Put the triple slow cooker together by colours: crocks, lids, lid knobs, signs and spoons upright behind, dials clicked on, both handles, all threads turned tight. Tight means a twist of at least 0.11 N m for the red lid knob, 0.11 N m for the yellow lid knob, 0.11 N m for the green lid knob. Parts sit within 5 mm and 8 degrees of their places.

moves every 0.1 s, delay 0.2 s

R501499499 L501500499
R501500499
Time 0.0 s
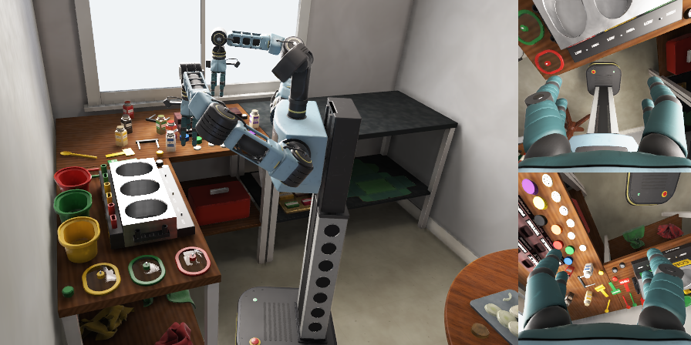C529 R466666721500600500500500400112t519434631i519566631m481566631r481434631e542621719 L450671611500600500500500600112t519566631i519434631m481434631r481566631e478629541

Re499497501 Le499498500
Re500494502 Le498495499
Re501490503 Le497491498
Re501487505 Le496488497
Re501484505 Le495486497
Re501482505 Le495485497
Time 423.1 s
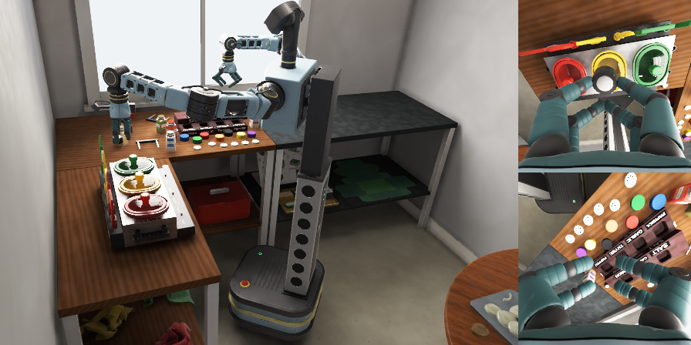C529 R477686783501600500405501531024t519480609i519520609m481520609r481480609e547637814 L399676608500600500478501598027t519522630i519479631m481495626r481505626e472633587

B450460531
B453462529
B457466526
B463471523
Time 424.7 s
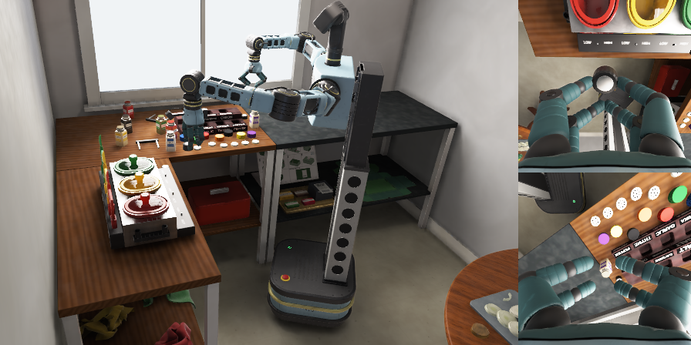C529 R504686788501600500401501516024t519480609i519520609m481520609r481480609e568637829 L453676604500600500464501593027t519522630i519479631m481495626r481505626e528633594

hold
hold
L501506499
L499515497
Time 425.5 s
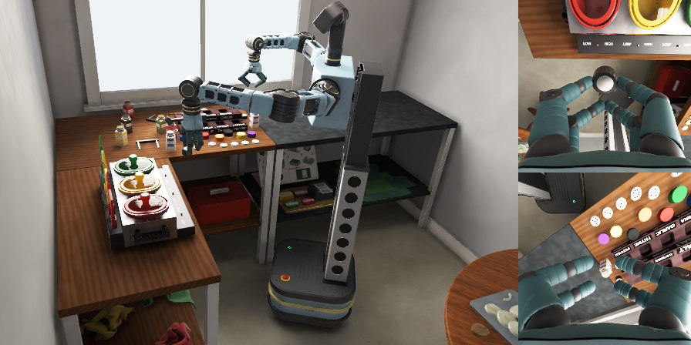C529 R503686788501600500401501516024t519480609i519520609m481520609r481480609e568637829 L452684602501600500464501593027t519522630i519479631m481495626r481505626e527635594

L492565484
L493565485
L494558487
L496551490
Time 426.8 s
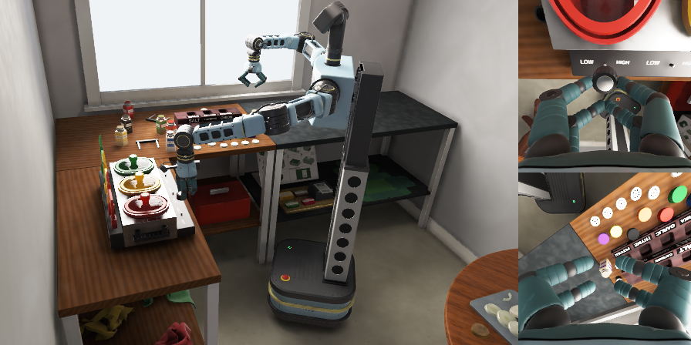C529 R503686788501600500401501516024t519480609i519520609m481520609r481480609e568637829 L447721594500600500464501593027t519522630i519479631m481495626r481505626e522647597

L501514500
L501524500
L501531500t500479493
L501532500500500501500
L501528501e492512509
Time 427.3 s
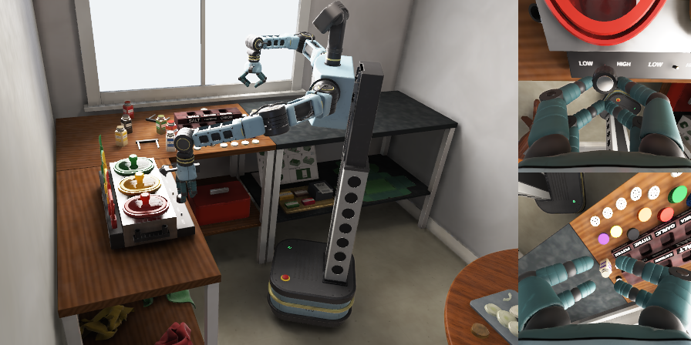C529 R503686788501600500401501516024t519480609i519520609m481520609r481480609e568637829 L447725594500600500464501593027t519522630i519479631m481495626r481505626e521649598

L501522500e494509508
L501518500t500479493m500515491r500485491e494508508
L502515500t500480493e494508507
L501513500i500533482m500514492r500486492
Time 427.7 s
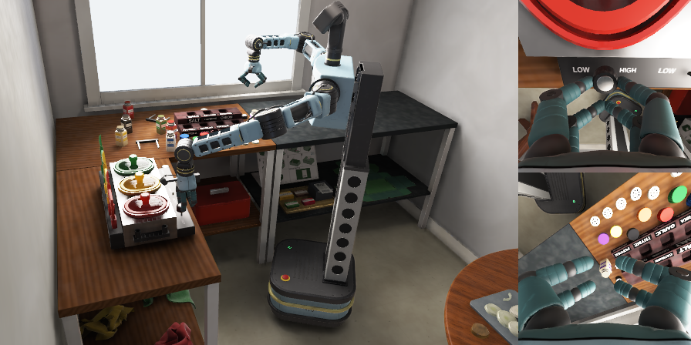C529 R503686788501600500401501516024t519480609i519520609m481520609r481480609e568637829 L447735594500600500464500593027t519522631i519479631m481495626r481505626e519653601

L501508501i500533483
hold
hold
hold
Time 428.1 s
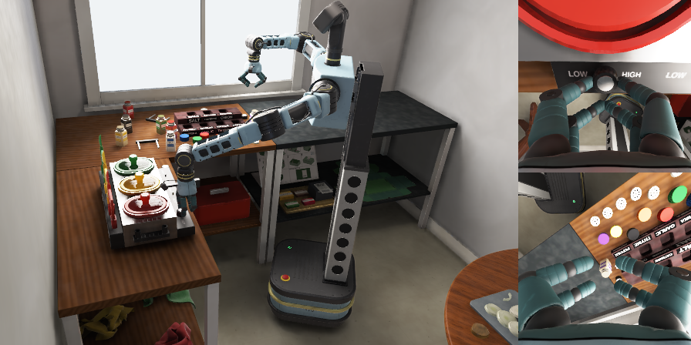C529 R503686788501600500401501516024t519480609i519520609m481520609r481480609e568637829 L447740594500600500464500593027t519523631i519479630m481495626r481505626e518655602

L501502501
L501506501
L501509501t500481494i500532484m500513493r500487493
L501512501
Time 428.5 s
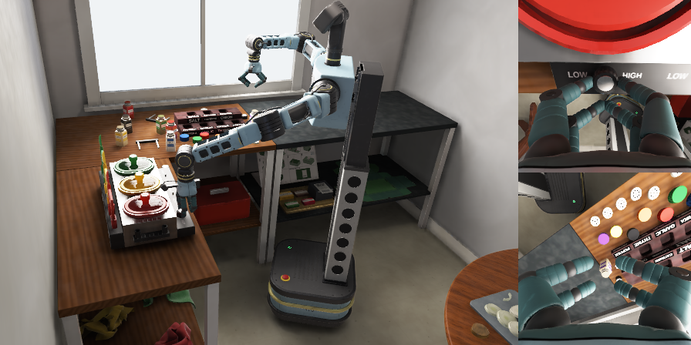C529 R503686788501600500401501516024t519480609i519520609m481520609r481480609e568637829 L447740594500600500464500593027t519523631i519479630m481495626r481505626e518655603

L501514501
L501516500
Lt500479492i500530486m500514492r500486492
L501514500t500478491i500532485m500516490r500485490
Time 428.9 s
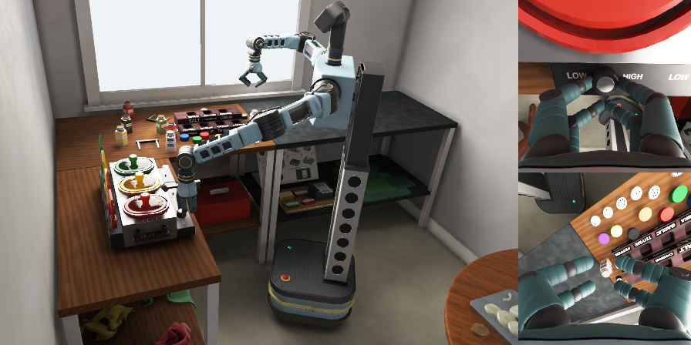C529 R504686789500600500401500516024t519480609i519520609m481520609r481480609e567637829 L447741594498600499463500593026t518522630i519479630m481495626r481506626e517656604

Lt500477491i500534484m500517490r500483490
Lt500476490i500538481m500520487r500480487
Lt500475490i500539480m500521486r500479487
Li500539479r500479486
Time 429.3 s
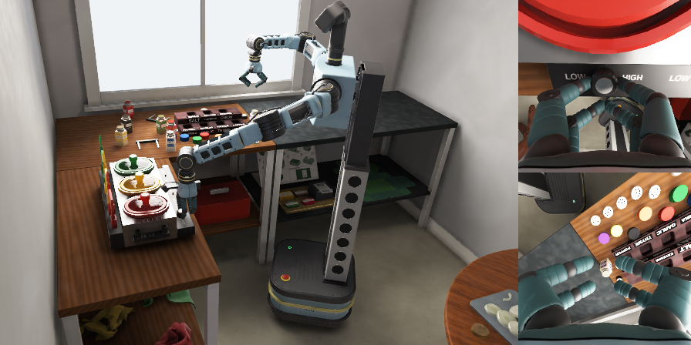C529 R504686789500600500401500516024t519480609i519520609m481520609r481480609e567637829 L447742594498600499463500593026t518521630i519478630m481495626r481505626e517657604

L502510499
L502505499
L502501499
L502497499
L502495500
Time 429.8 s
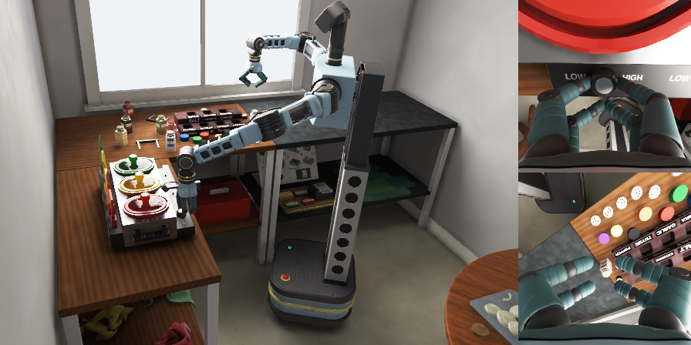C529 R504686789501600500401501516024t519480609i519520609m481520609r481480609e567637829 L447742594498600499464500593026t518521630i519478630m481495626r481505626e517656603

L502496500
Li500538480r500480487
Lt500476490i500538481m500520487r500481488
Li500537482m500519488
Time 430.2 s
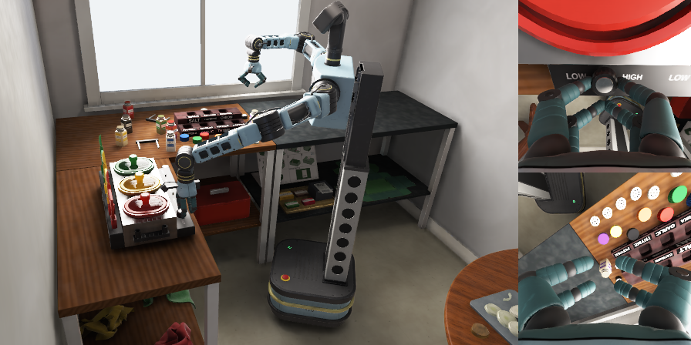C529 R503686788501600500401501516024t519480609i519520609m481520609r481480609e568637829 L447741594499600499464500593026t518521630i519478630m481495626r481505626e518655602

Lt500477491m500518489r500482489
Lt500478491i500536482m500517489r500483489
L501499500i500535483m500517490r500484490
L501498500t500479492i500534484m500516491r500484491
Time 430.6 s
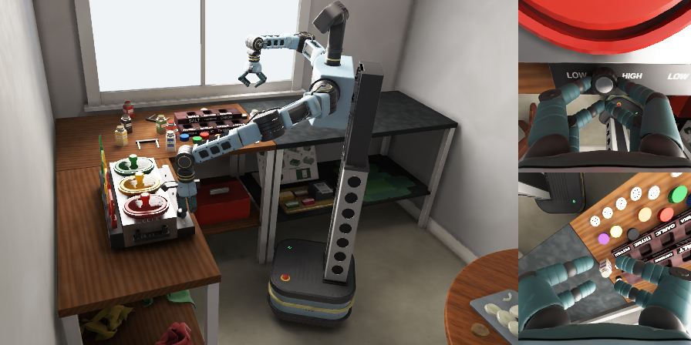C529 R503686788501600500401501516024t519480609i519520609m481520609r481480609e568637829 L447740594500600500464500593026t518521630i519478631m481495626r481505626e518655602

Lr500485491
Lm500515491
hold
Lt501480492i500533484
Li500533485r500486492
hold
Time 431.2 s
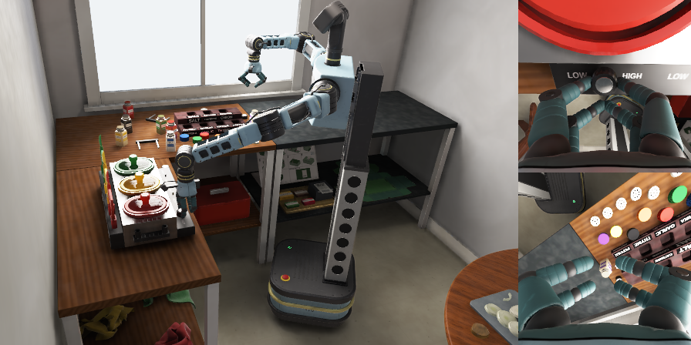C529 R503686788501600500401501516024t519480609i519520609m481520609r481480609e568637829 L447740594500600500464500593027t518521630i519478631m481495626r481505626e518655603

L502498501
hold
L501497500
L501498500
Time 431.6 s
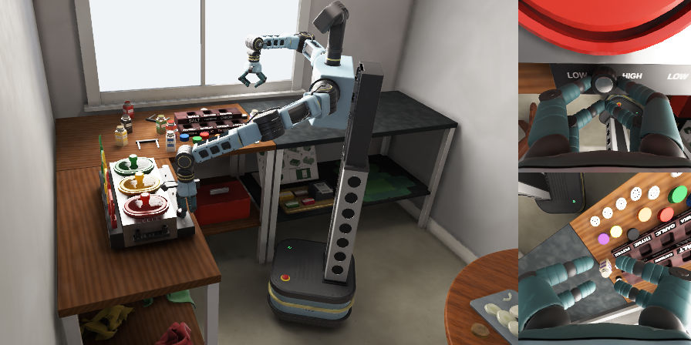C529 R503686788501600500401501516024t519480609i519520609m481520609r481480609e568637829 L447740594500600500464500593027t519521630i519478631m481495626r481505626e518655602

hold
hold
L501501500
L502503500
L502503500t499481493m500514492
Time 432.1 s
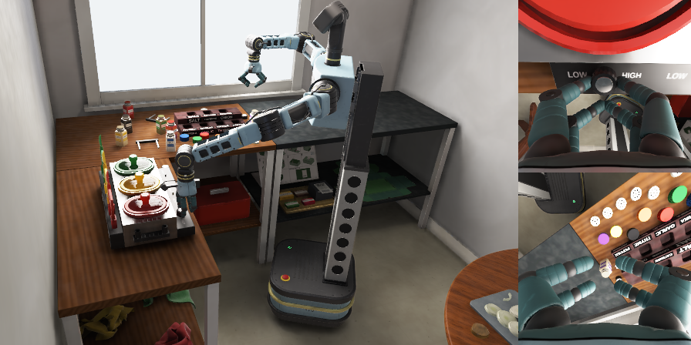C529 R503686788501600500401501516024t519480609i519520609m481520609r481480609e568637829 L447740594500600500464500593027t519521630i519478631m481495626r481505626e518655602

Li501533485
Li501532485
L501500501i501532485
Li501532485
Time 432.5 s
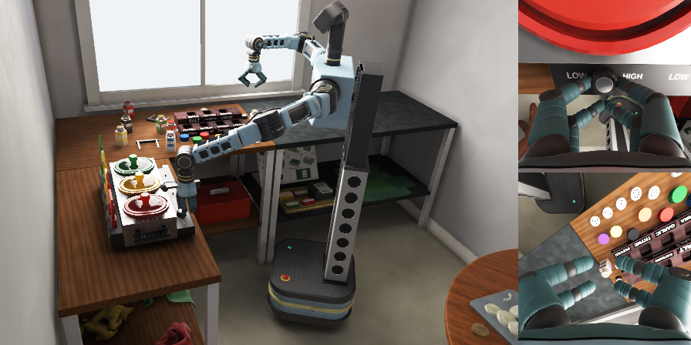C529 R503686788501600500401501516024t519480609i519520609m481520609r481480609e568637829 L447741594500600500464500593027t518521630i519478631m481495626r481505626e518655603

hold
Lt500490497i500517494m500507496r500493496
Lt501500500i500501500m500499500r500499500
Lt500502500i500498500m500498500r500502500
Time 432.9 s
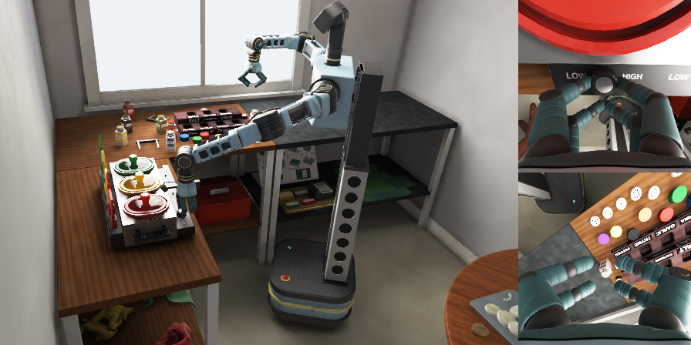C529 R503686788501600500401501516024t519480609i519520609m481520609r481480609e568637829 L447741594500600500464500593027t518521630i519478631m481495626r481506626e518655603

Lt500504500i500496500m500496500r500504500
Lt500510500i500491500m500484502r500516502
Lt500511500i500490499m500481503r500519503
Lt500506501i500495500m500482504r500518504
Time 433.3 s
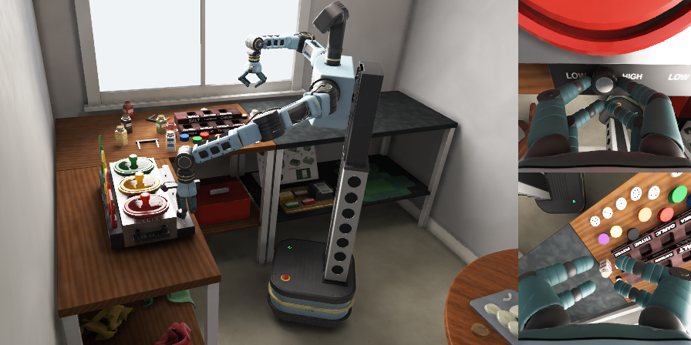C529 R503686788501600500401501516024t519480609i519520609m481520609r481480609e568637829 L447741594500600500464500593033t518525630i519475631m481491627r481508627e518655603

Lt500500501i500499500m500488503r500512503
Lr500507502
Lm500496501r500504501
hold
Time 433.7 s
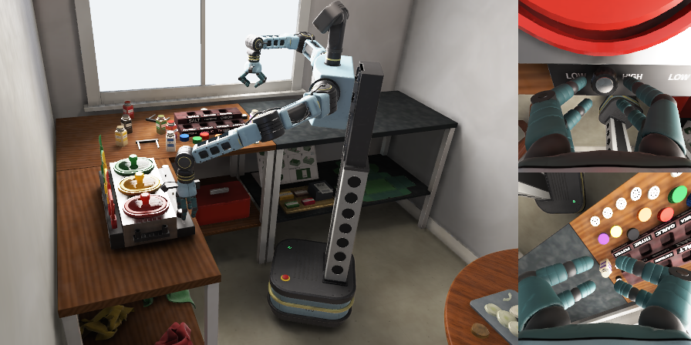C529 R503686788501600500401501516024t519480609i519520609m481520609r481480609e568637829 L447741594500600500464500593046t518531631i519469631m481472631r481528631e518655603

Lr500502500
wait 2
L501493500
L501487500501500500500
L501483500
L501483501
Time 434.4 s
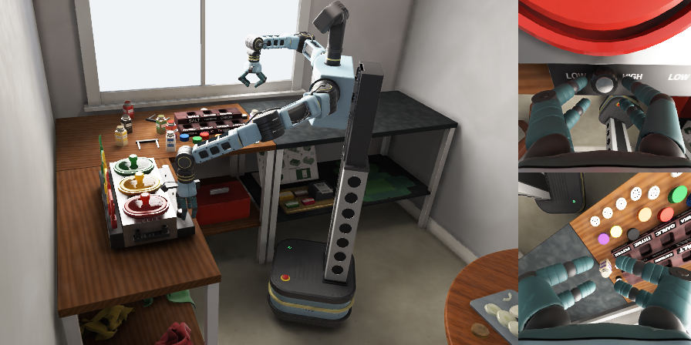C529 R503686788501600500401501516024t519480609i519520609m481520609r481480609e568637829 L447741594500600500464500593045t518531631i519469631m481470631r481531631e518655603

L502488501
L502493501
hold
hold
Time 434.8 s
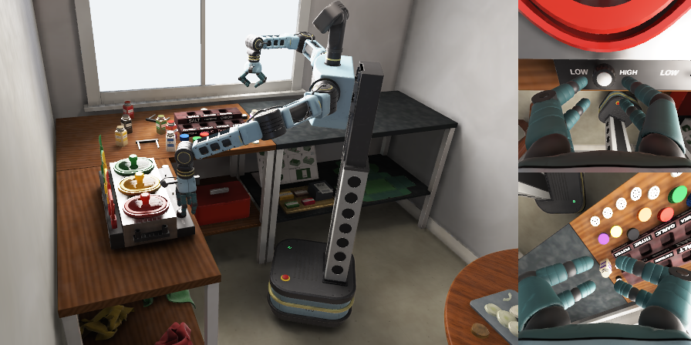C529 R503686788501600500401501516024t519480609i519520609m481520609r481480609e568637829 L447736594500600500464499593045t518531631i519469631m481470631r481531631e519653601

hold
Lt500495500i500505500m500506500r500495500
hold
Lt500495500i500505500r500495500
Lt500495500i500505500m500506500r500495500
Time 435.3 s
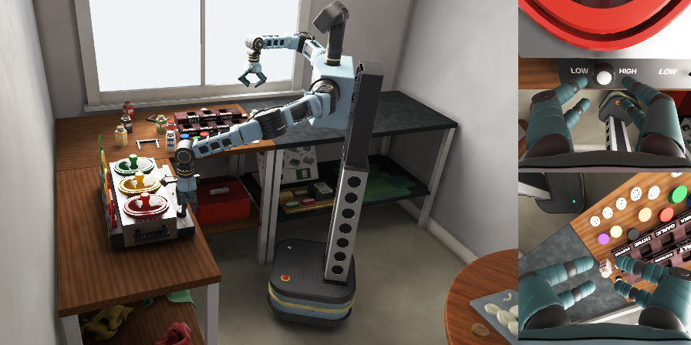C529 R503686788501600500401501516024t519480609i519520609m481520609r481480609e568637829 L447735594500600501464499593044t518530631i519470631m481471631r481530631e519653601

Lt500494500i500505500m500506500r500495500
Lt500495500i500505500m500506500r500495500
Lt500494500i500505500m500506500r500495500
Lt500494500i500505500m500506500r500495500
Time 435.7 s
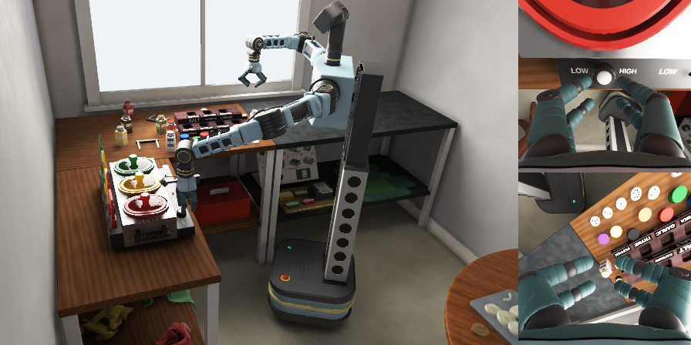C529 R503686788501600500401501516024t519480609i519520609m481520609r481480609e568637829 L447735594500600501464499593031t518523631i519476631m481478631r481524631e519653601

Lt500494500i500505500m500506500r500495500
Lt500494500i500505500m500506500r500495500
Lt500494500i500505500m500506500r500495500
Lt500494500i500505500m500506500r500495500
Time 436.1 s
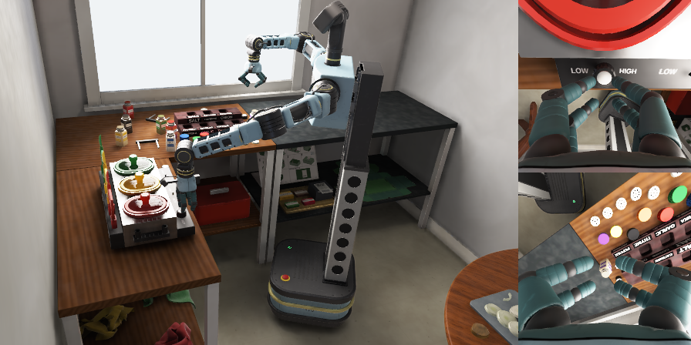C529 R503686788501600500401501516024t519480609i519520609m481520609r481480609e568637829 L447735594500600501464499593018t518516631i519481631m481484631r481519631e519653601

Lt500494500i500505500m500506500r500495500
Lt500494500i500505500m500506500r500495500
Lt500495500i500505500m500505500r500495500
Li500505500r500495500
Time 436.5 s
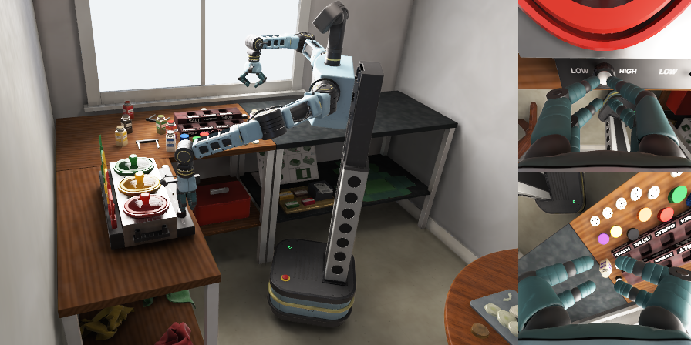C529 R503686788501600500401501516024t519480609i519520609m481520609r481480609e568637829 L447735594500600501464499593004t518508631i519487631m481492631r481513631e519653601

L501500500i500505500r500495500
L501502500i500505500r500495500
L501506500t500495497i500507497m500508496r500493497
L501508500t500496498i500504498m500506497r500495498
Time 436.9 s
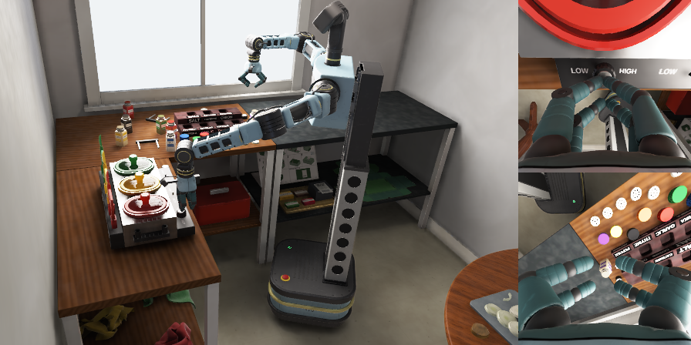C529 R503686788501600500401501516024t519480609i519520609m481520609r481480609e568637829 L447735594500600500464499593000t518505632i519491631m481495632r481509632e519653601

L501511501t500486493i500519489m500521488r500480489
L501513501t500471479i500541466m500541464r500459465
L501515500t500466470i500547451m500546448r500453449
Lt500467472i500546453r500454450
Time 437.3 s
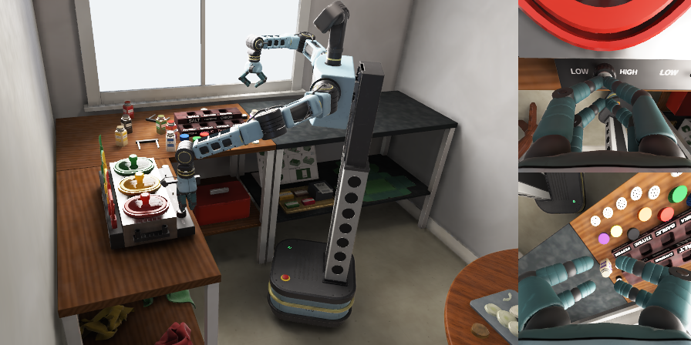C529 R504686788500600500401501516024t519480609i519520609m481520609r481480609e568637829 L447736594499600500463499593000t518503630i519493630m481496631r481507631e518654602

Lm500545449
hold
hold
L501509499t500472477i500542461m500541457r500458458
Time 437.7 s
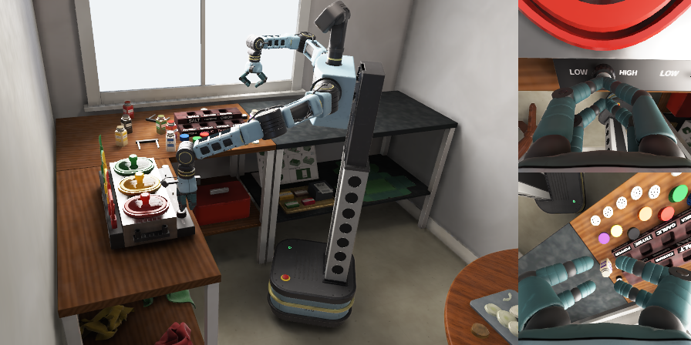C529 R504686789500600500401500516024t519480609i519520609m481520609r481480609e567637829 L447737594498600499463500593000t518502629i519494629m481497630r481506631e518654602

L501505499t500491492i500522485m500521483r500478483
L501501499t500518501i500489500m500486499r500511499
L501497500t500527502i500475502m500473501r500524501
L502495500t500525503m500474502r500524502
L503494501t500522503i500477503
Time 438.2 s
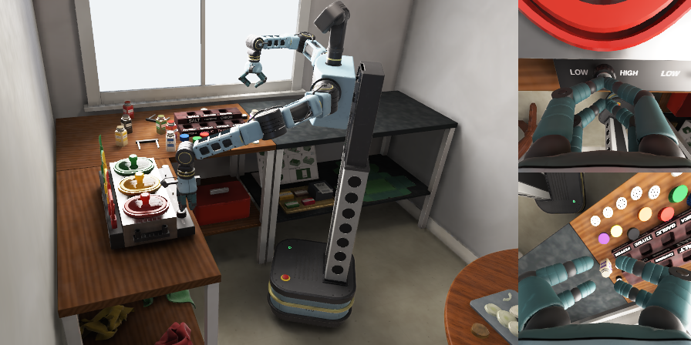C529 R503686788501600500401501516024t519480609i519520609m481520609r481480609e567637829 L447737594499600500463500593000t518508628i519493628m481493629r481508629e518654602

Lt500508500
Lt500502500i500496500
hold
Li500502500
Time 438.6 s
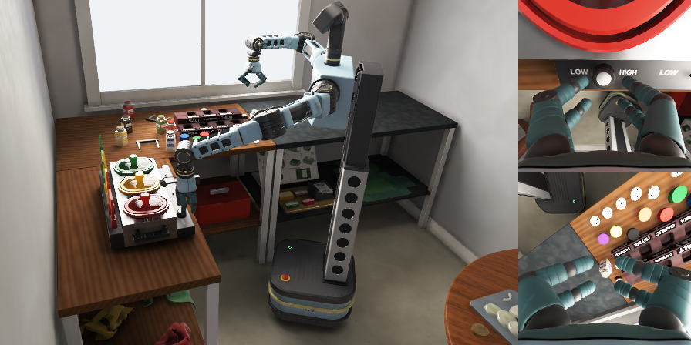C529 R503686788501600500401501516024t519480609i519520609m481520609r481480609e568637829 L447736594500600500464500593046t518532631i519469631m481471631r481529631e519653601

hold
Li500501500
hold
hold
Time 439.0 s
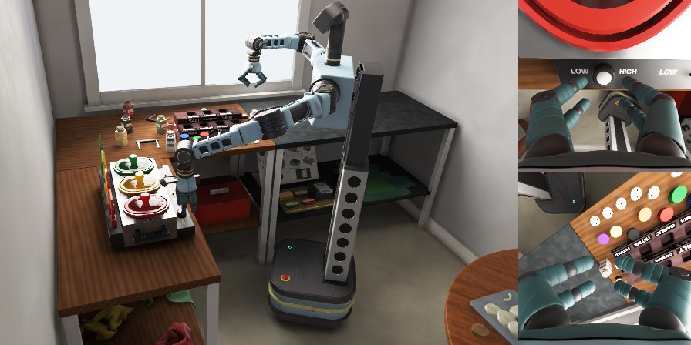C529 R503686788501600500401501516024t519480609i519520609m481520609r481480609e568637829 L447735594500600501464499593045t518531631i519469631m481470631r481530631e519653601

L501501500
L501503500
L501506501
L501508501
L502510501
L502511501
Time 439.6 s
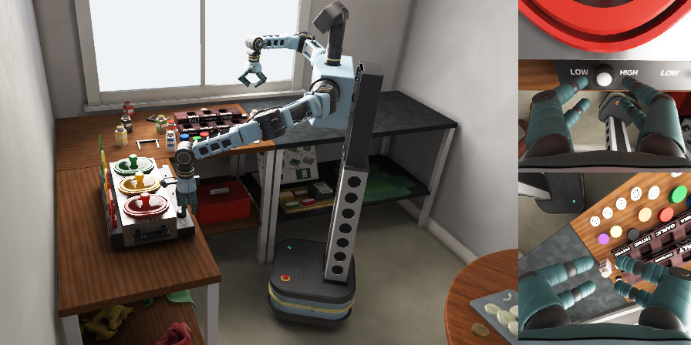C529 R503686788501600500401501516024t519480609i519520609m481520609r481480609e568637829 L447737594500600500464499593045t518531631i519469631m481470631r481530631e518654602

hold
L501504500
hold
hold
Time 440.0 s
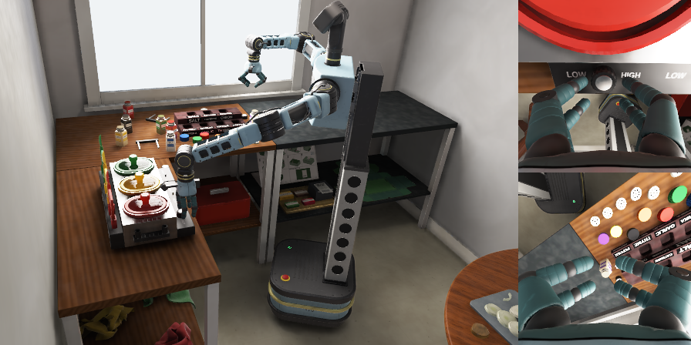C529 R503686788501600500401501516024t519480609i519520609m481520609r481480609e568637829 L447740594500600500464499593045t518531631i519469631m481470631r481530631e518655602

hold
Lt500494500i500506500m500506500r500494500
Lt500496500i500506499m500506499r500494499
Lt500483495i500526492m500526491r500474491
Lt500495500i500505500m500505500r500494500
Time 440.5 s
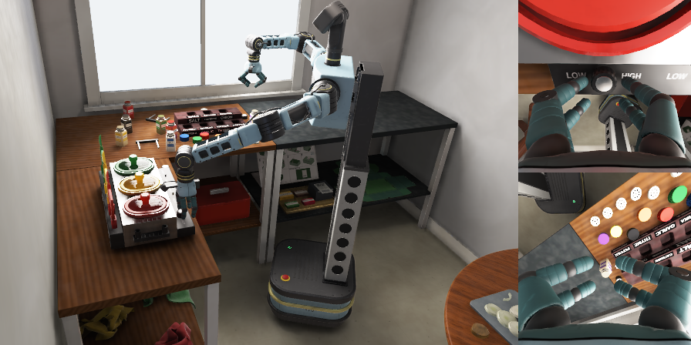C529 R503686788501600500401501516024t519480609i519520609m481520609r481480609e568637829 L447740594500600500464499593038t518527631i519473631m481473631r481527631e518656603

Lt500496501i500498501m500503501r500497501
Lt500492498i500515496m500507498r500493498
Lt500476490i500538481m500531483r500469483
Lt500465479i500552461m500545463r500455463
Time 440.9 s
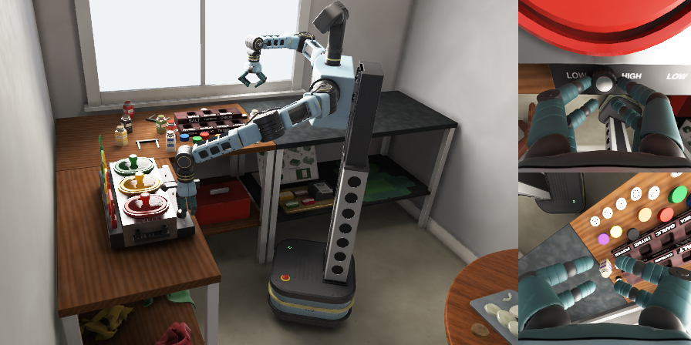C529 R503686788501600500401501516024t519480609i519520609m481520609r481480609e568637829 L447740594500600501464499593031t518523631i519475631m481482630r481518630e518656603

Lt500467480i500550462m500535470r500465470
Lt500467483i500549466m500530477r500470477
Lt500470485i500547469m500528480r500472480
Li500547470m500527481r500473481
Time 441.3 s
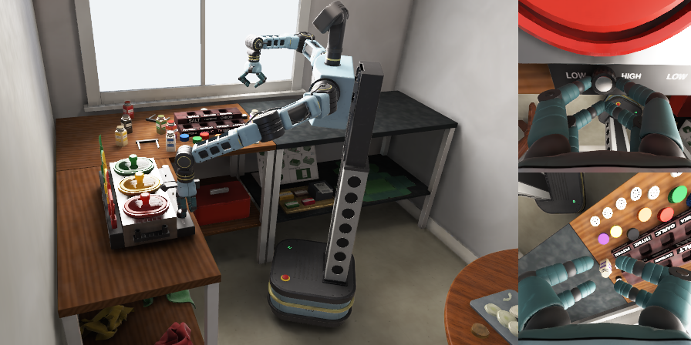C529 R503686788501600500401501516024t519480609i519520609m481520609r481480609e568637829 L447740594500600500464500593026t518520629i519477631m481495625r481505625e518656603

Lt500471486i500545471m500526481r500474481
Lt500473487i500544474m500525483r500475483
Lt500474488i500542475m500523484r500476484
L502498500t500475489i500541477m500522485r500478485
L502497500i500540478m500521486r500479486
L502496500t500476490i500540479m500521487
Li500539479m500520487r500480487
Lt500477490i500538480m500519488r500480488
Lt500477491i500537481r500481489
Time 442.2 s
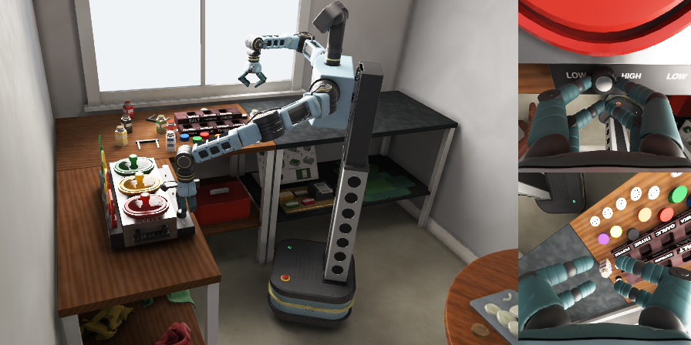C529 R503686788501600500401501516024t519480609i519520609m481520609r481480609e568637829 L447740594500600500464500593027t518521630i519477631m481495626r481505626e518655602

Li500536482m500518489r500482489
Lt500478491r500483489
L501497501t500483494i500527489m500513493r500487493
Lt500494498i500510497m500504498r500495498
Lt500501500i500499500m500499500r500501500
Lt500503500i500497500m500497500r500503500
Lt500505500i500495500m500496500r500505500
Lt500510500i500491500m500483503r500518503
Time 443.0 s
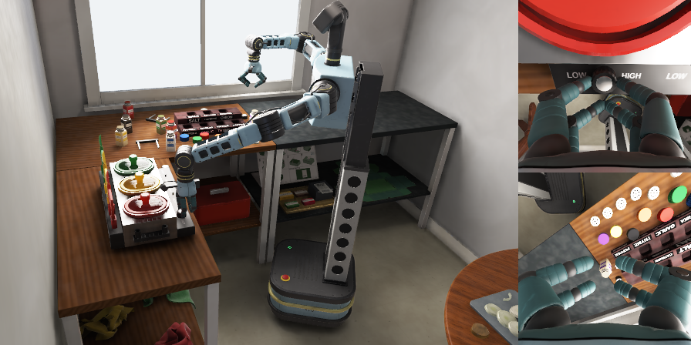C529 R503686788501600500401501516024t519480609i519520609m481520609r481480609e568637829 L447740594500600501464499593031t518523630i519476631m481493627r481507627e518655602

Lt500508501m500481504r500519504
Lt500504501i500497500m500482504r500517504
Lm500488502r500511502
Lt500499500
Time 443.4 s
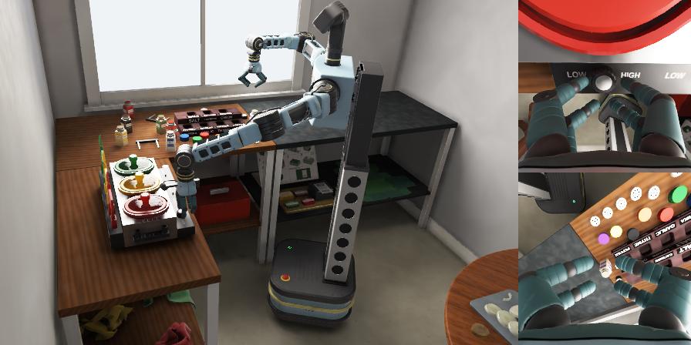C529 R503686788501600500401501516024t519480609i519520609m481520609r481480609e568637829 L447739594500600500464499593047t518531631i519468631m481479629r481522630e518655602

hold
Li500501500r500502500
hold
hold
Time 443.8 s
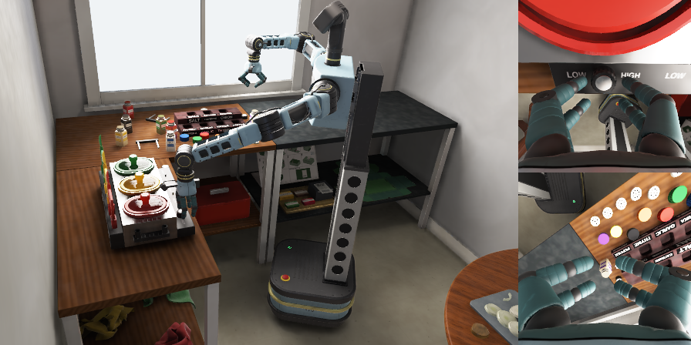C529 R503686788501600500401501516024t519480609i519520609m481520609r481480609e568637829 L447740594500600500464499593045t518531631i519469631m481470631r481530631e518655602

Rt500498503i500502503m500502503r500498503
Rt500489513i500511513m500511513r500489513
Rt500474521i500528522m500528522r500472522
Rt500464519i500539520m500539520r500461520
Rt500465510i500535511m500535511r500465511
Rt500478502i500524502m500524502r500476502
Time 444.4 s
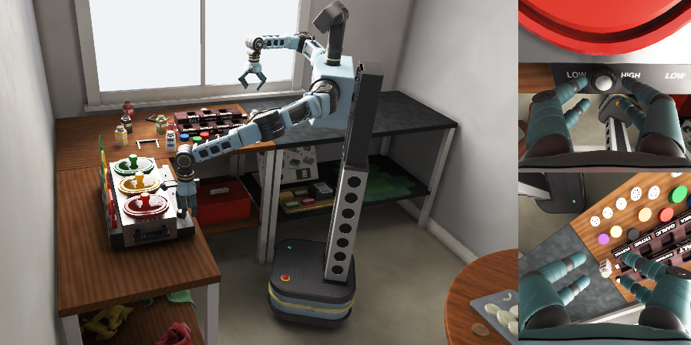C529 R503686788501600500401501516069t519456629i519542629m481542628r481458629e568637829 L447740594500600500464499593045t518531631i519469631m481470631r481530631e518655602

Rr500488499
Rm500505500
Rt500499500i500502500r500498500
R501500504500501500500t500512500i500487500m500487500r500513500 L502495500
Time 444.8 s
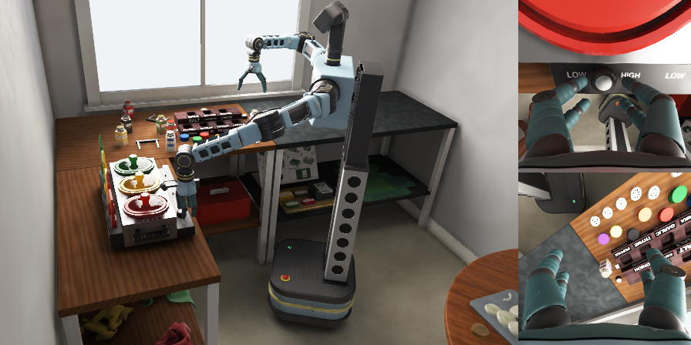C529 R503686788501600500401501516112t519434631i519566631m481566631r481434631e568637829 L447740594500600500464499593045t518531631i519469631m481470631r481530631e518655602

R501500512500502500500i500487500m500488500 L502488500
R501500524500504500500t500511500i500488500m500489500r500512500 L502478501
R502499537500507500500t500510499i500489499m500490499r500511499 L502467502
R502499550500510500500t500511500i500488500m500489500r500512500 L507459509
R502500562500514500500t500511500i500488500m500489500r500512500e512505502 L515454520e516475481
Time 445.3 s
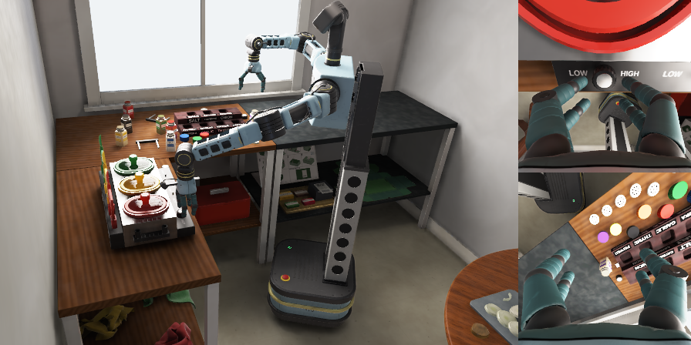C529 R503686792501600500402501519091t519447631i519553631m481554631r481447631e570638830 L447736594500600501464499593045t518531631i519469631m481470631r481530631e519652600

R502500569501518500500t500512500i500488500m500488500r500513500 L523455531
R502500573501521501500t500511500i500489500m500489500r500511500 L530457541
R502500575501523501500t500504500i500495500m500490500r500505500 L535460547
R502502576501524501500t500504500i500495500m500495500r500505500 L536461551
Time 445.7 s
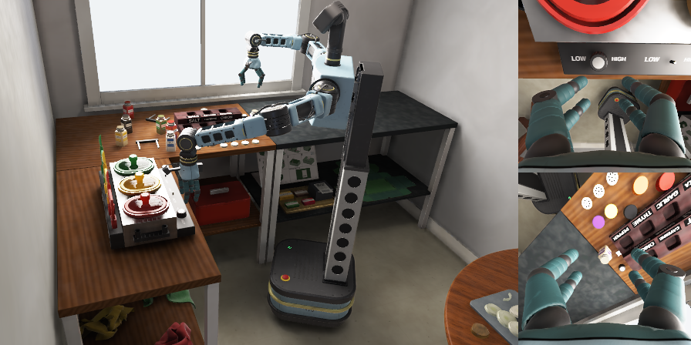C529 R502686812501600499406501534064t519460631i519540631m481542631r481460631e576640831 L451722601499600500464500593045t518531631i519469631m481470631r481530631e526645593

R502507575501525500500t500501500i500498500m500499500r500502500 L537462551
R502515572501526500500t500508499i500490499m500492499r500510499 L537463551
R501527566502526500500t500501500i500499500m500499500r500501500 L537463551
R501540557502526500500t500509499i500487498m500486498r500513498 L537462551
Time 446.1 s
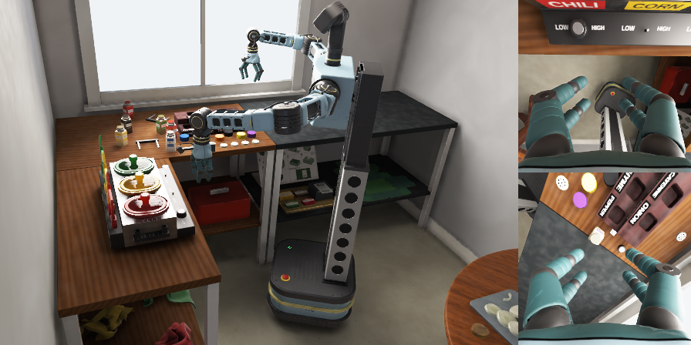C529 R501687833500600499416501555054t519465631i519535631m481535631r481465631e577641832 L460711615499600500464500593045t518531631i519469631m481470631r481530631e532642590

R501553545502525500500t500498500i500503500m500501500r500497500 L536463550e499488502
R501563531502525501500i500503500m500502500 L534465548
R501568518502523501500e488512499 L532469543
R501569509502520501500e487513498 L528473538
